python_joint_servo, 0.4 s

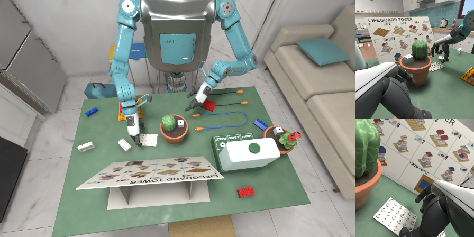R joints 51 18 -27 82 25 -78 32, 634 -184 51, 1 18 -98, 100 -8 -1, 43, tips 15 7 118, 15 87 120, 6 43 74. L joints 43 34 -42 118 48 -65 60, 476 41 98, -11 -61 -79, -98 17 0, 46, tips 15 -5 124, 15 -89 125, 6 -43 74. Torso joints 317. Base. Camera 970 -33 756, -52 3 -85, 3 100 1
right.servo_j([0.887, 0.317, -0.470, 1.438, 0.428, -1.369, 0.554])
right.gripper.move(0.043)
right.move_thumb(0.015, 0.007, 0.118)
right.move_index(0.015, 0.087, 0.120)
right.move_middle(0.006, 0.043, 0.074)
left.servo_j([0.752, 0.593, -0.741, 2.052, 0.834, -1.126, 1.042])
left.gripper.move(0.046)
left.move_thumb(0.015, -0.005, 0.124)
left.move_index(0.015, -0.089, 0.125)
left.move_middle(0.006, -0.043, 0.074)
torso.move(0.317)
base.move(0.000, 0.000, 0.000)

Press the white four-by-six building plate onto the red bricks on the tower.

right.servo_j([0.835, 0.277, -0.503, 1.396, 0.364, -1.276, 0.581])
right.gripper.move(0.044)
right.move_thumb(0.015, 0.007, 0.120)
right.move_index(0.015, 0.088, 0.121)
left.move_middle(0.006, -0.044, 0.074)
